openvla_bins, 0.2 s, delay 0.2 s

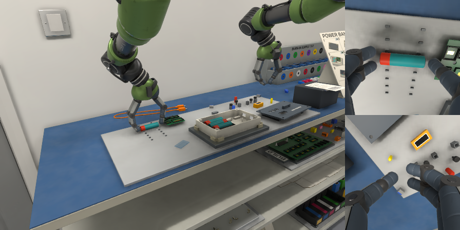R 380 -139 849, 7 93 36, -100 8 1, 12, tips 0 -15 145, 12 14 146, -12 14 146. L -80 28 716, 6 93 36, 89 -21 41, 74, tips 0 46 146, 12 -45 147, -12 -45 146. Base. Camera 308, -7 -93 -36

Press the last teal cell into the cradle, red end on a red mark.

128 128 128 128 128 128 24 128 128 128 128 128 128 128 128 128 128 128 128 128 128 128 125 128 120 127 128 132 128 128 132 128 128 128 128
